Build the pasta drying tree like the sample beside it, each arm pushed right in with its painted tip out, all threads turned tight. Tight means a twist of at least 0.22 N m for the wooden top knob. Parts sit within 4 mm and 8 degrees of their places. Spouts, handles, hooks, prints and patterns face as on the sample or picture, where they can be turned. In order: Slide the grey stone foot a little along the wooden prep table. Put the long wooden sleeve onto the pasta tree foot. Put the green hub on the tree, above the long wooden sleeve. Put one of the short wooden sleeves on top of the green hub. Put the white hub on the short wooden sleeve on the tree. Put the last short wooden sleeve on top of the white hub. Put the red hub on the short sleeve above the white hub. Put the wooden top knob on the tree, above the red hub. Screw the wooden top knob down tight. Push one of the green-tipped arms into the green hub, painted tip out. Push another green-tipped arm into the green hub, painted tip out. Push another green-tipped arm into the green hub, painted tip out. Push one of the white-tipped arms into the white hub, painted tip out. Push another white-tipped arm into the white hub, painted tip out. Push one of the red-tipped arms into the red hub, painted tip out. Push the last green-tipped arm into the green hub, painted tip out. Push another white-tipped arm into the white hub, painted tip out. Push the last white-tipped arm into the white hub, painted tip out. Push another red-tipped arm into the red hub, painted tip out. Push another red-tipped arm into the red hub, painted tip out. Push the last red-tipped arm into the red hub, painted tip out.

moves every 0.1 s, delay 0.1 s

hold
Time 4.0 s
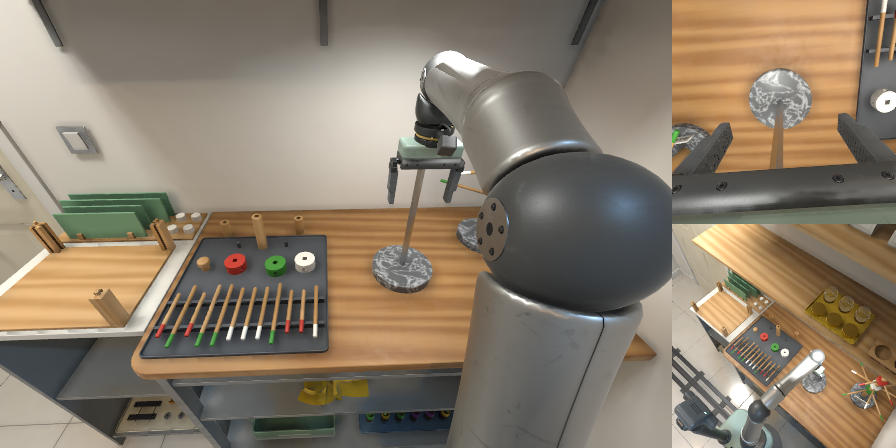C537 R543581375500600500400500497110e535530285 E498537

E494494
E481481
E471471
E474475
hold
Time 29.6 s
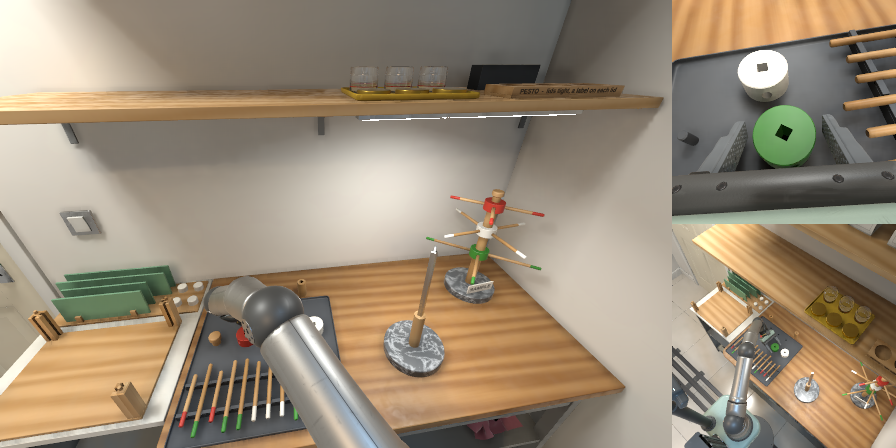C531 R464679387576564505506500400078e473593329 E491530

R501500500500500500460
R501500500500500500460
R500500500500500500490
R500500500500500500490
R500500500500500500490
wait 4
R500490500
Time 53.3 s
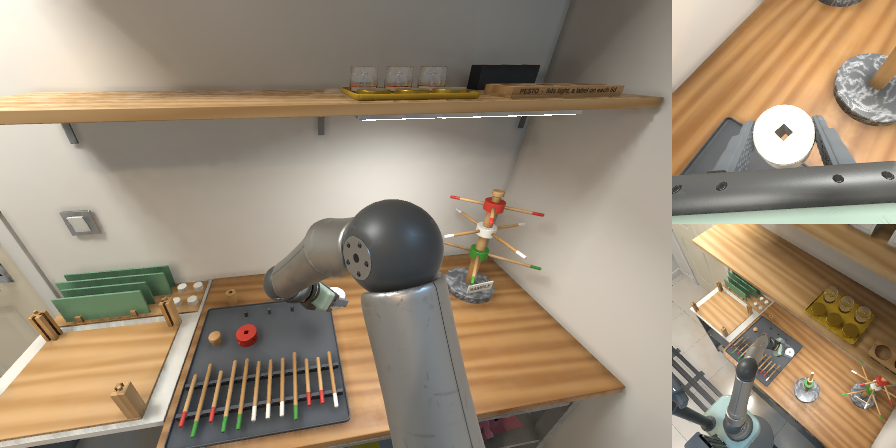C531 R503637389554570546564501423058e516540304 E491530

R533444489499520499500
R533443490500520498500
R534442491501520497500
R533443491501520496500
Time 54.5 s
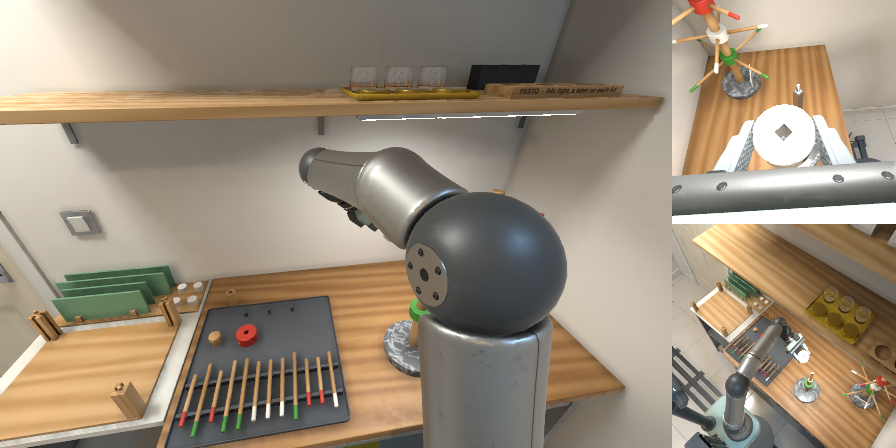C531 R535582380576564512515500401058e524533290 E491530

hold
hold
R499501501
hold
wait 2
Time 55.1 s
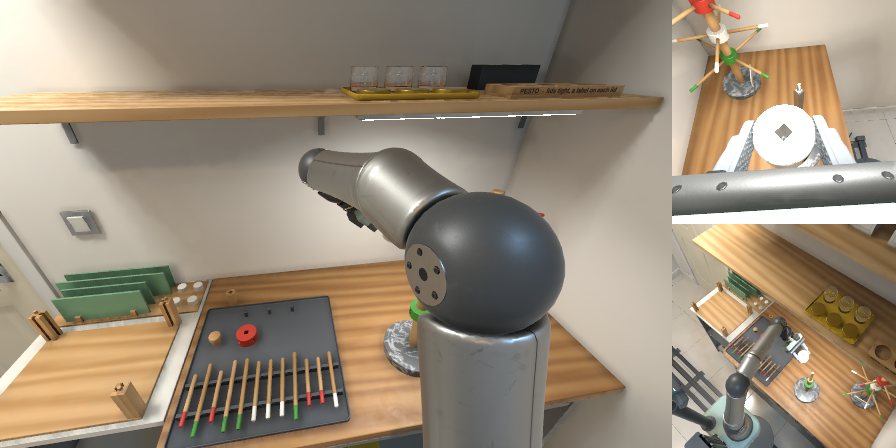C531 R535583380576564512515500401058e524533290 E491530

R515500498
R531500496
R541501495
R542503496
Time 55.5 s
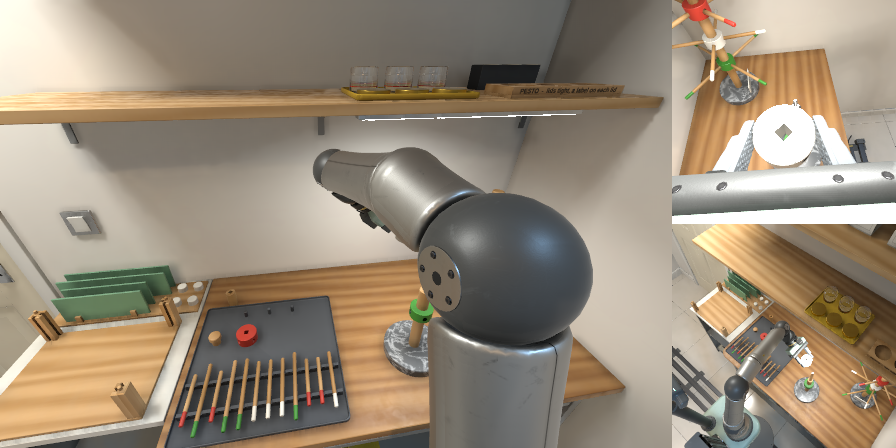C531 R544583379576564512515500401058e525532288 E491530

R535505496
R524507497
R511510499
R503513500
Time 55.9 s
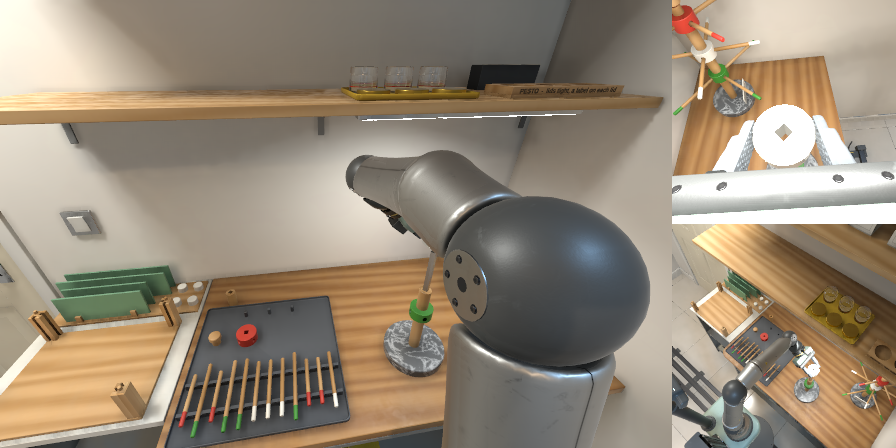C531 R558586378576564512515500401058e529531283 E491530

R500513500
R500512500
R500510500
R499508500
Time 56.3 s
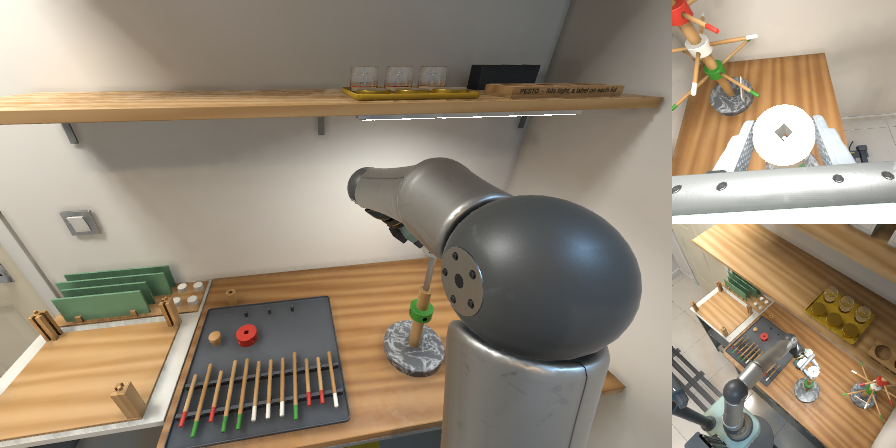C531 R558591378576564512515500401058e529531285 E491530

R500507500
hold
hold
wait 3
R501499500
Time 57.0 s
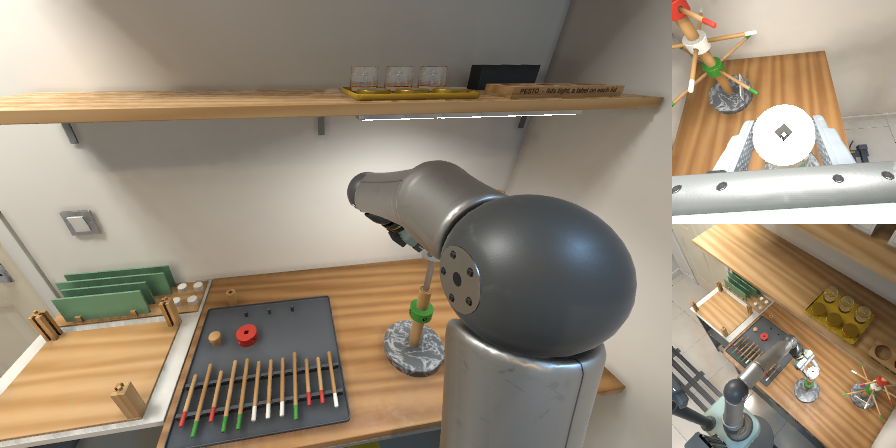C531 R558593378576564512515500401058e529531285 E491530

hold
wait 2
R501512500
R501526500
R501537500
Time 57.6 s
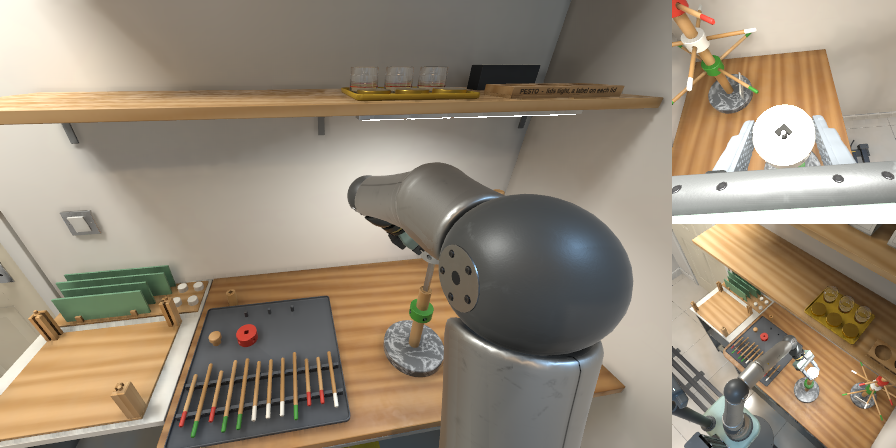C531 R558597378576564512515501401058e529531285 E491530

R501542500
R500542500
R501538500
R501528500
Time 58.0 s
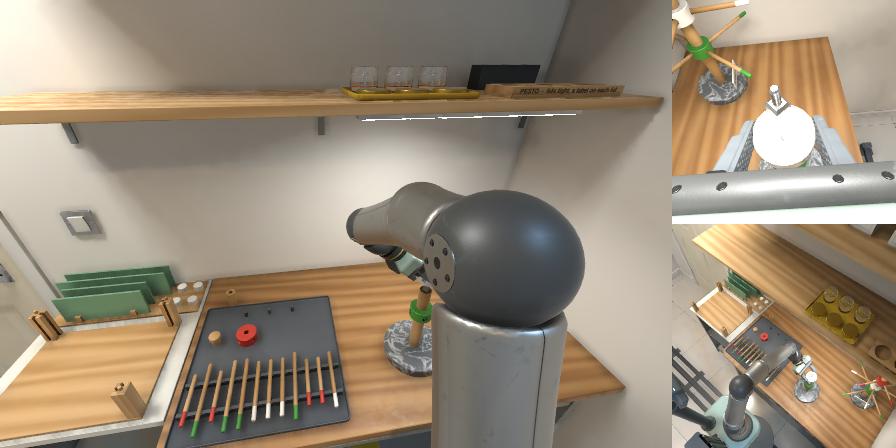C531 R558614378576564512515500401058e528533291 E491530

R501517500e503503509
R501508500
hold
hold
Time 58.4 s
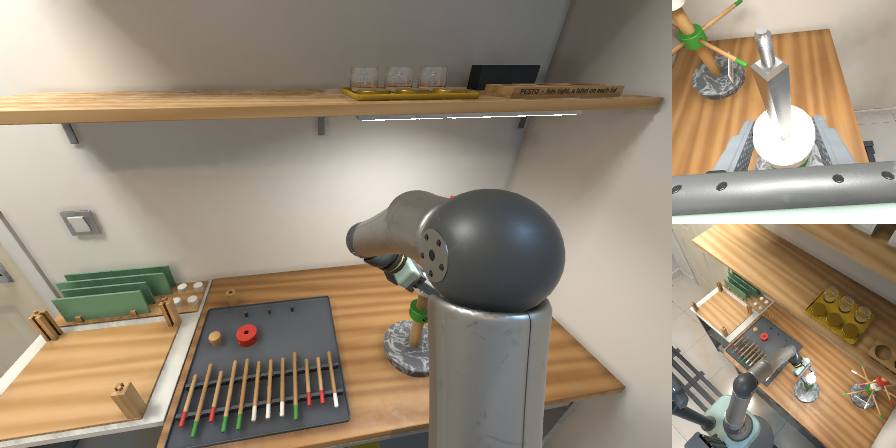C531 R558620378576564512515500401058e529535295 E491530

R501500500500500500520
hold
hold
R499500499
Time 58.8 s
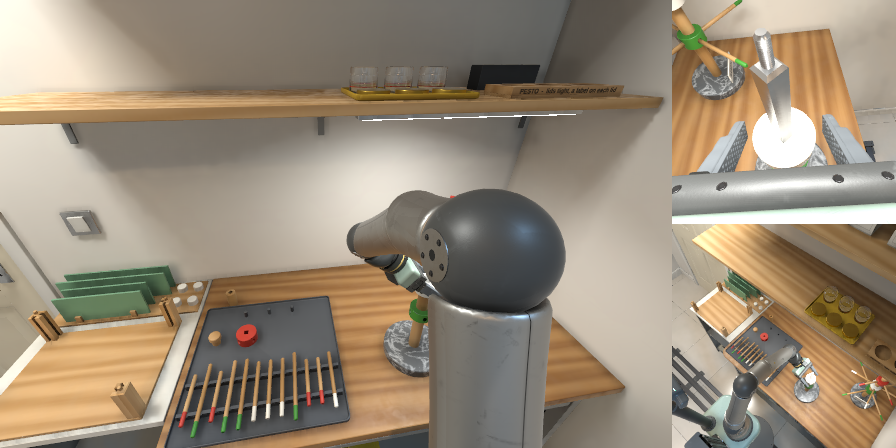C531 R558621378576564512515500401078e529535295 E491530

hold
hold
hold
R490492499
R480485498
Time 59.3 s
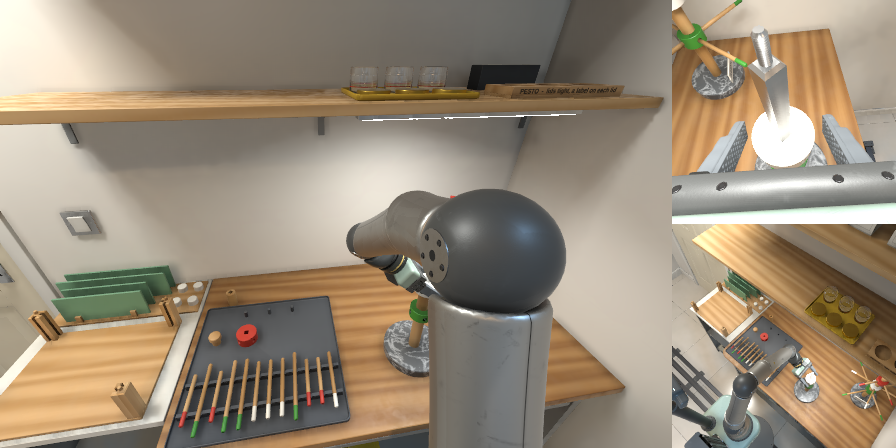C531 R558621377576564512515500401078e529535295 E491530

R474487499
R470495502499499501500
R457504506499497502500
R445510510499494502473
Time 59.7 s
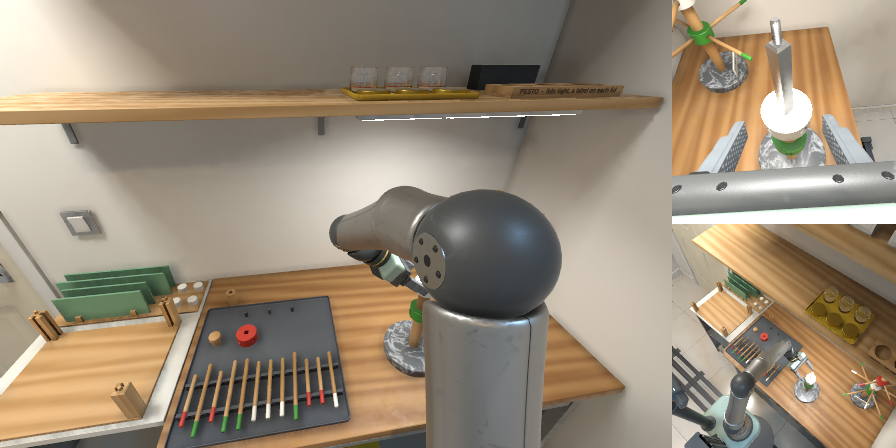C531 R545616378575565512516500401078e525535296 E491530

R439515512497489504500
R439517513497486505500
R439517513498484506500
R438518513498482506500
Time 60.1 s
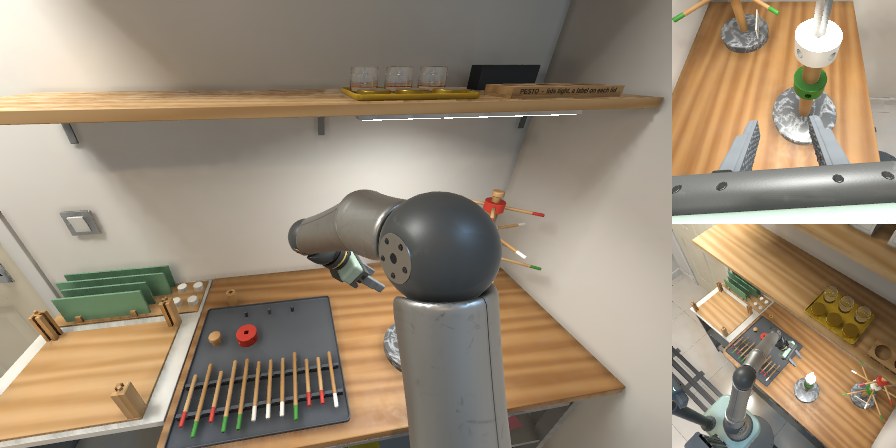C531 R521622382569569521530498405051e520538301 E491530

R438517513498482505500
R439518514499481504500
R440521516500481503500
R442523518501481502500
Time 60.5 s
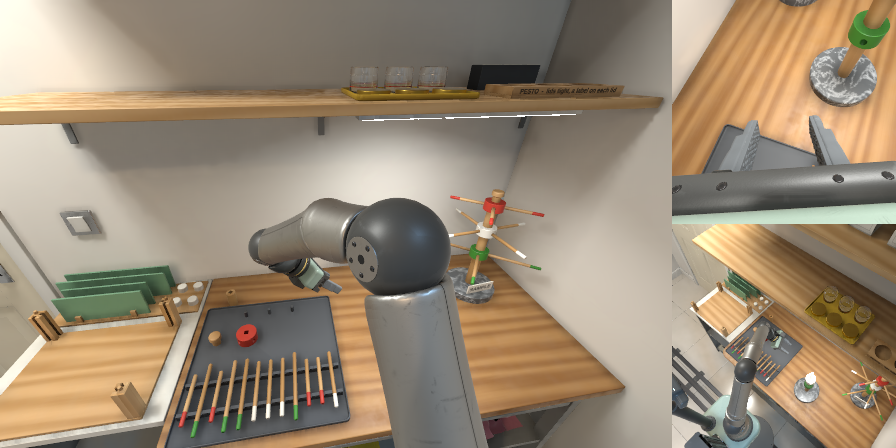C531 R493630388556575536556498417051e513542307 E491530

R441524519501481501500
R441523519502481501500
R442522519503481500500e478523519
R442522519504481500500
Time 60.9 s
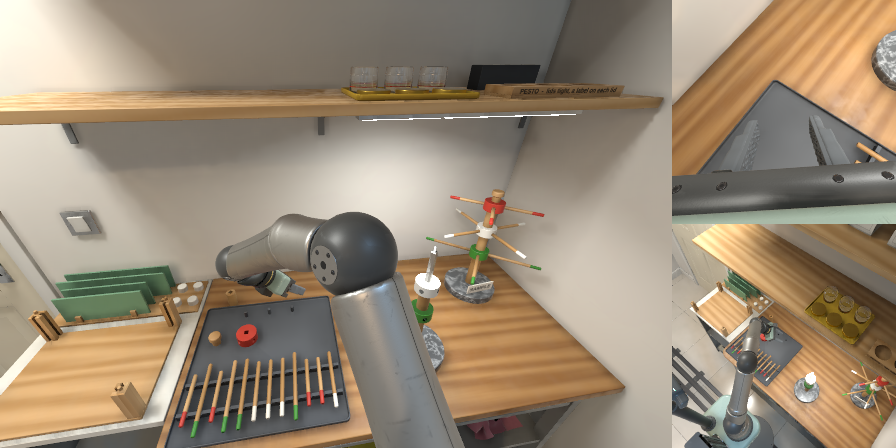C531 R464641397540575553579501439051e500554318 E491530

R442522520505481499500
R441522520505482498500
R442523520506483497500
R443523519506484497500
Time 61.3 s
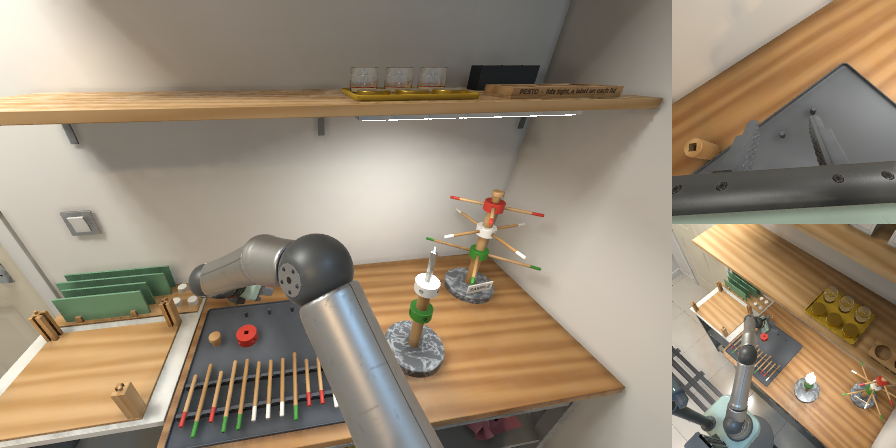C531 R437651406525570567593502463051e486568323 E491530

R444523519505488498500
R449523519504492498500
R462521517503495499500
R476516513
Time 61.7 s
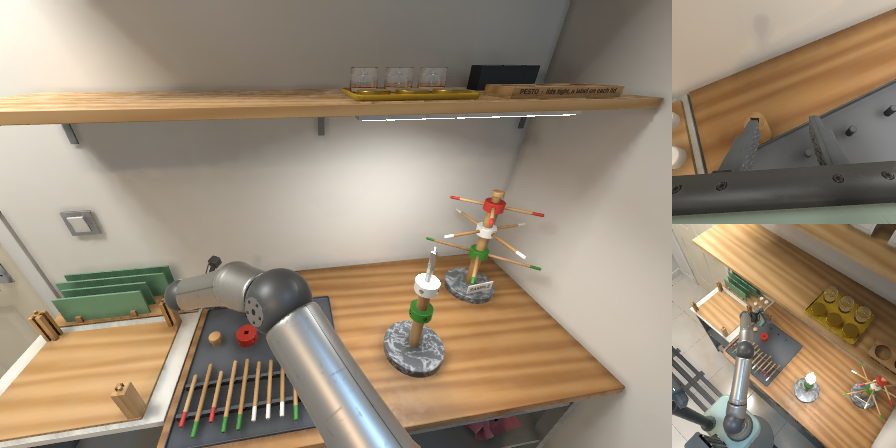C531 R414662414517565574598499479051e473588326 E491530

R490508508
hold
hold
hold
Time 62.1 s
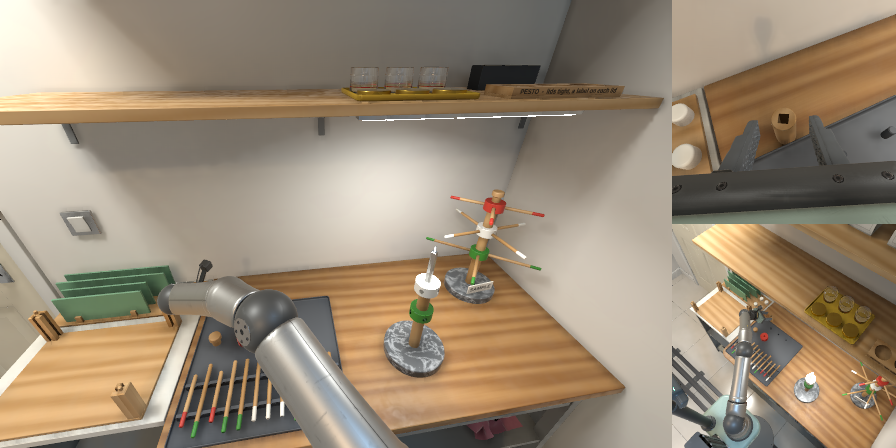C531 R409665416516564575598500480051e470593327 E491530

R501510507
R503519514
R504523516
R504519513
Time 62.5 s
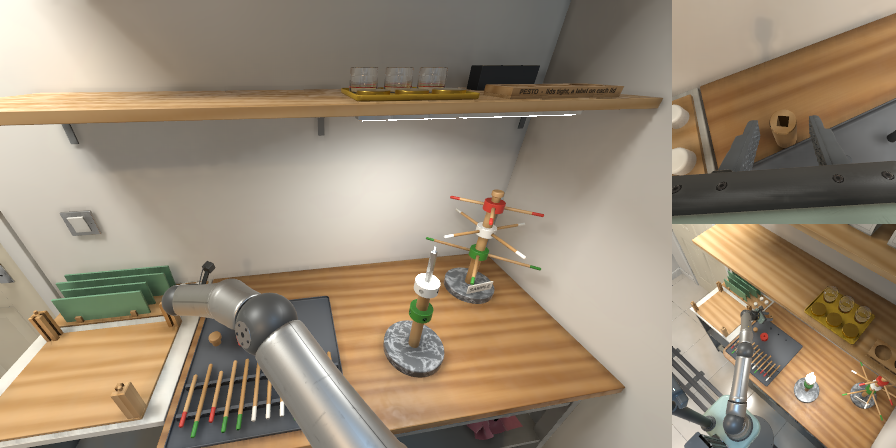C531 R410669419516565575598500480051e470597328 E491530

R502511508
hold
hold
R500500500500499500460
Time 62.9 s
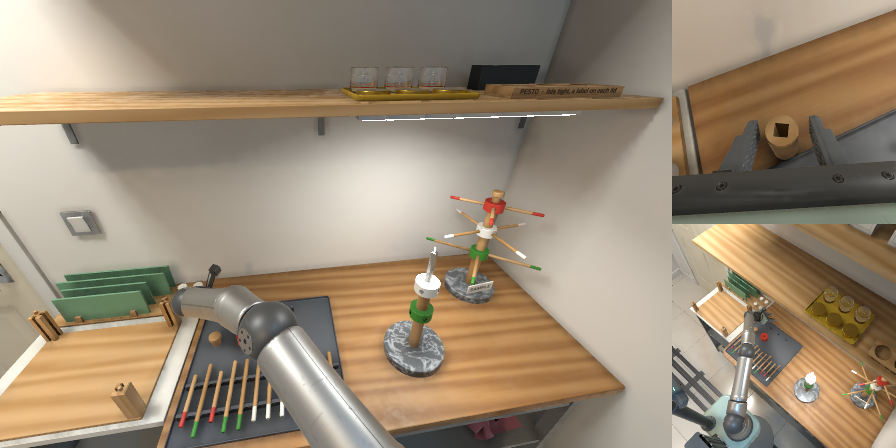C531 R411674423516564575598500480051e469602330 E491530

R500500500500499500460
R500500500500500500460
R500500500500500500490
R500500499500500500490
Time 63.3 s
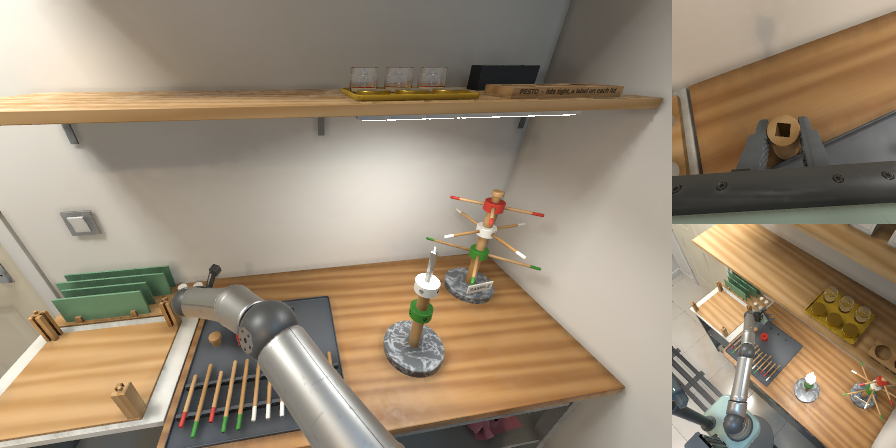C531 R411674423515564575598500480029e470602330 E491530

R500500499500500500490
R500500500
hold
hold
hold
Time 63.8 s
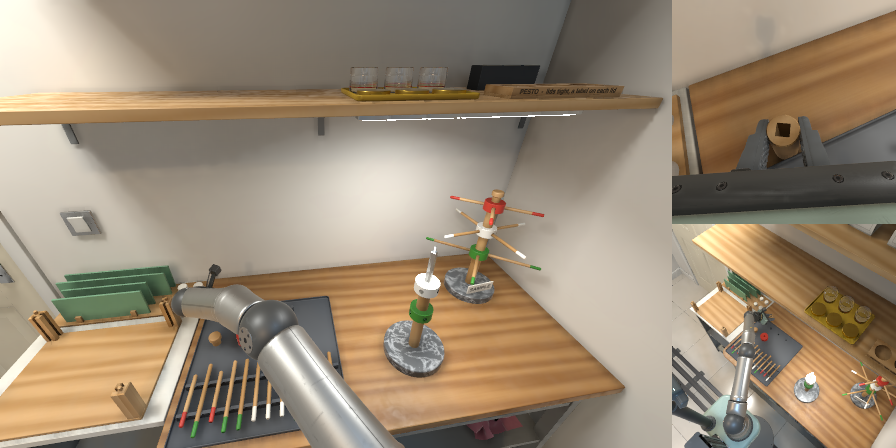C531 R411674423515564575598500480029e470602330 E491530

hold
R500487500
R501475500e506486501
R510473497e511475501
R520476494500501500500e517465499
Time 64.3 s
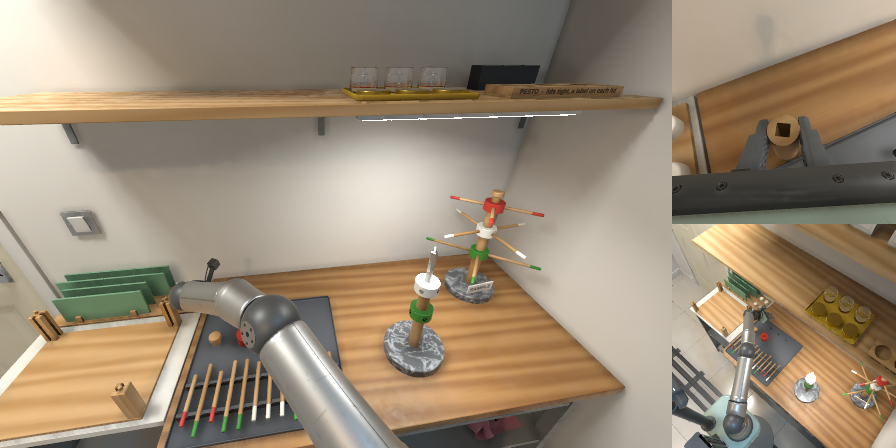C531 R413666422515564575598500480029e473595329 E491530

R534471491e526452497
R545465488499502500500e533445493
R551462486499504500500e535446489
R551463485499505500500e534451486
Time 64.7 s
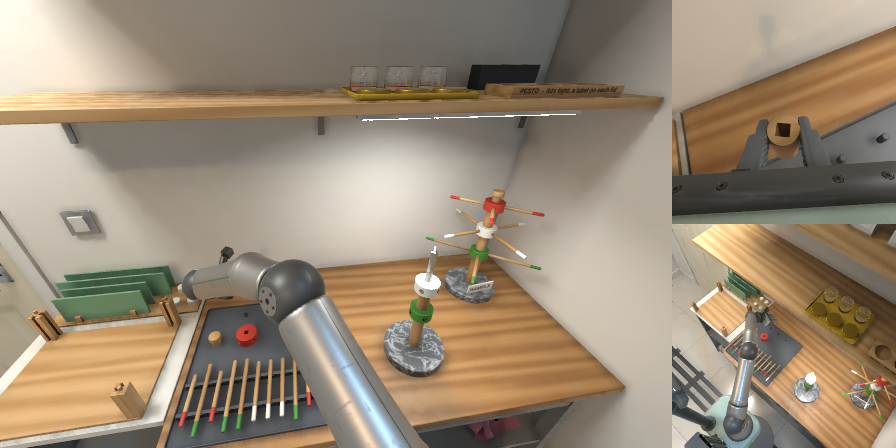C531 R428653418516564575598501478029e482578328 E491530

R551464486499506500500e534456483
R552463486499506500500
R552463486499506499500
R552463486499506499500
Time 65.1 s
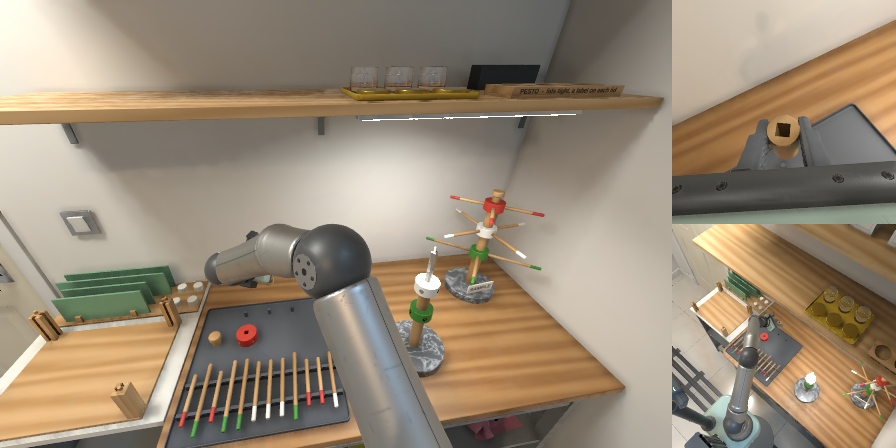C531 R451637412522565573596501470029e497557320 E491530

R552463486499506500500
R552463486499506500500
R552463486500505500500
R552463486500505500500
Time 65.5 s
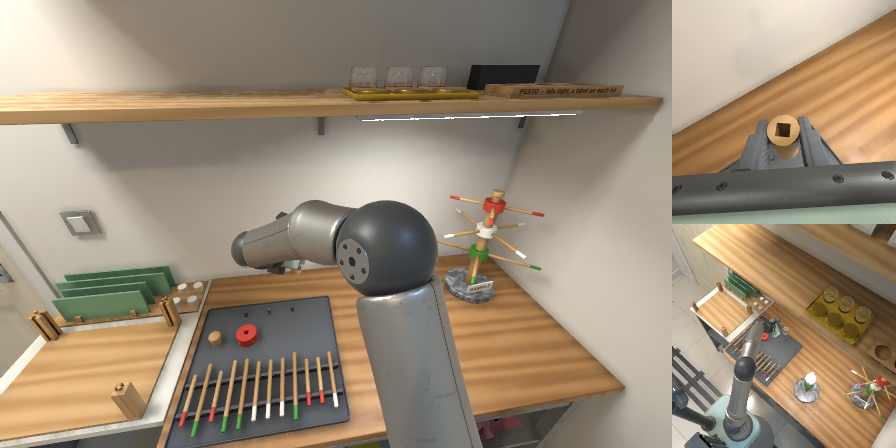C531 R474621405528565570593500463029e511543307 E491530

R552462485500506500500
R551463485500506499500
R552463486500506499500
R552464486500506500500
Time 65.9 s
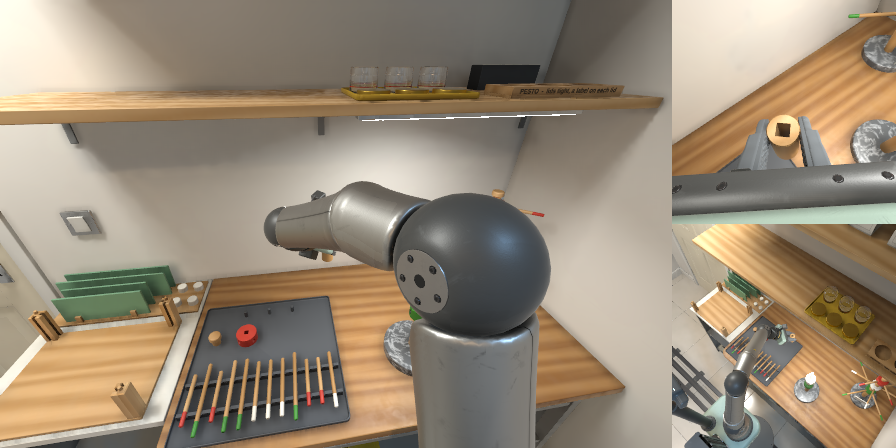C531 R500602398535565568589500454029e524532286 E491530

R551464485500505500500
R551463486500505499500
R551464486500504499500
R548467487500503500500
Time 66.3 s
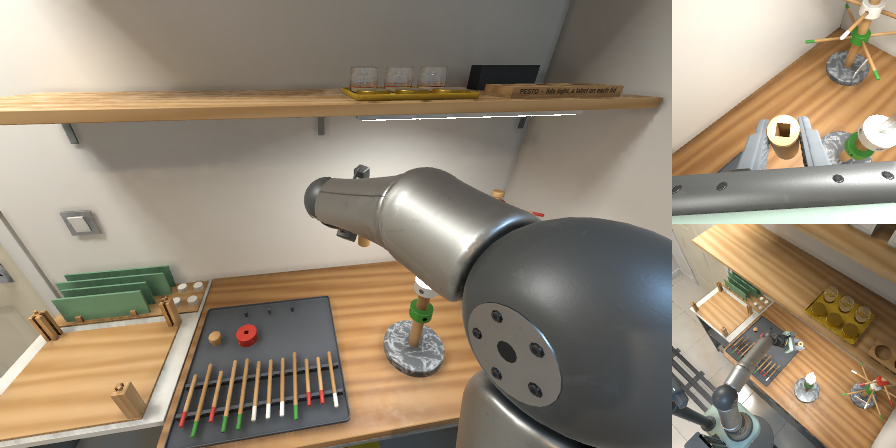C531 R520588392539565565586500448029e528529273 E491530

R538474489
R526482493
R513491497
R504497499
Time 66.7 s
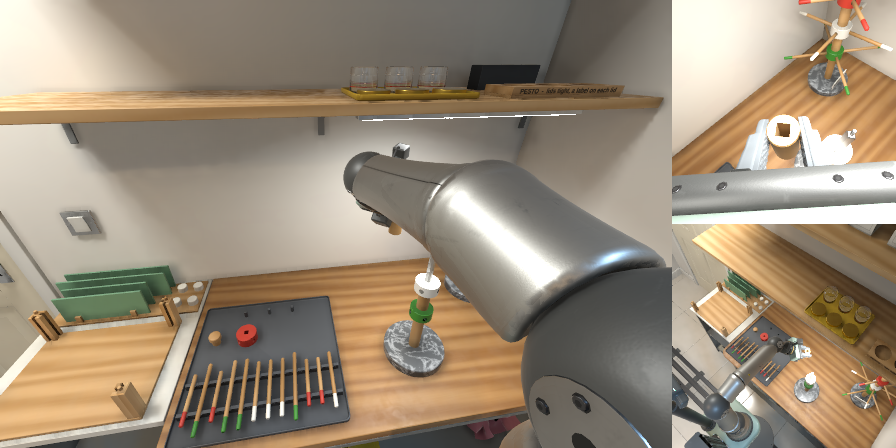C531 R536577388540565565585500447029e529528262 E491530

hold
hold
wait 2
R500501500
R500501500
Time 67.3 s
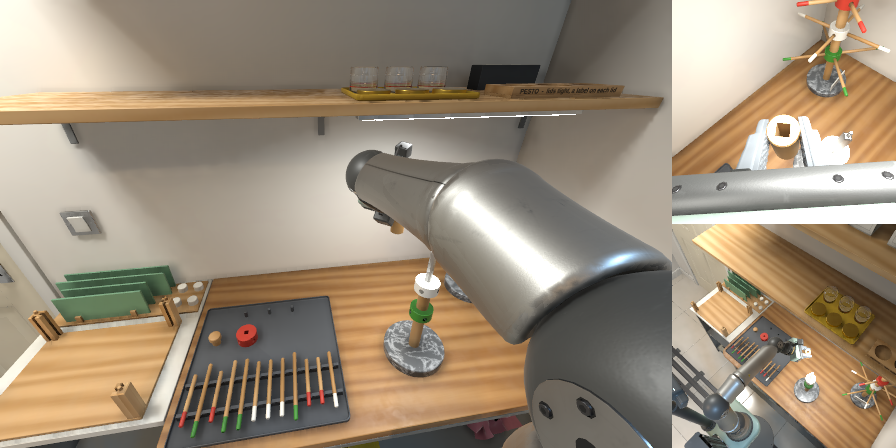C531 R536577388540565565585500447029e529528262 E491530

hold
hold
R513500495
R528500489501499500500
R538501485501498500500
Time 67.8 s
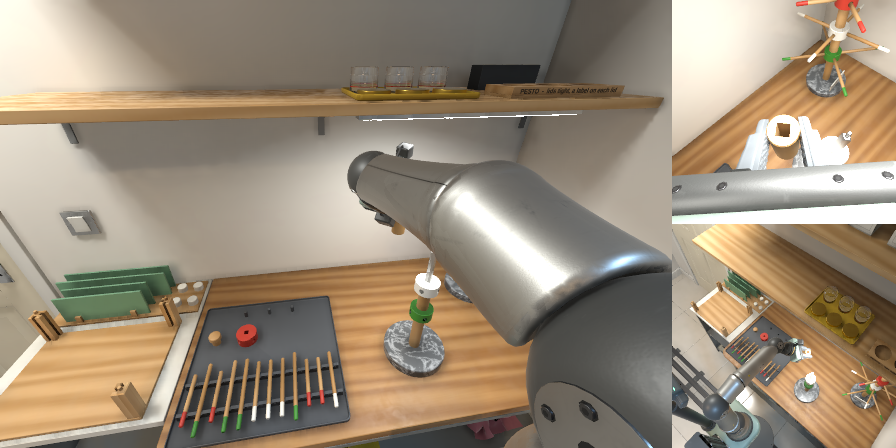C531 R538578387541565564585500447029e530528261 E491530

R540503485
R532505488
R522507491
R511511495
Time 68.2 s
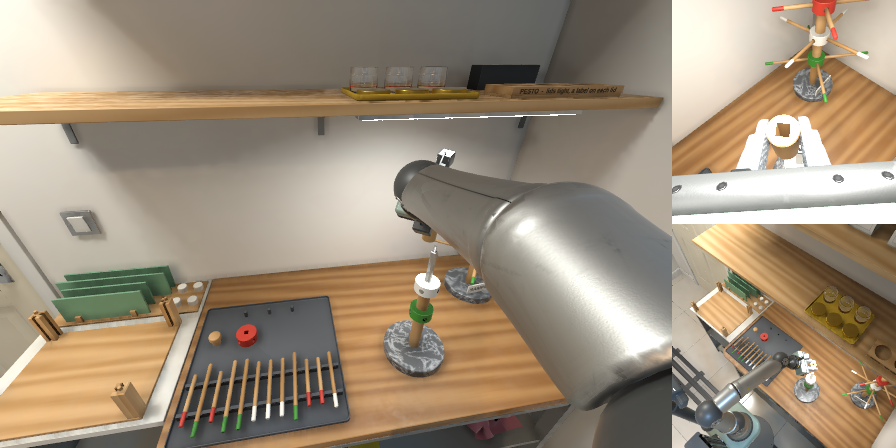C531 R555579380539564566586500448029e530528252 E491530

R503513499
R499513501
R499512500
R500511500
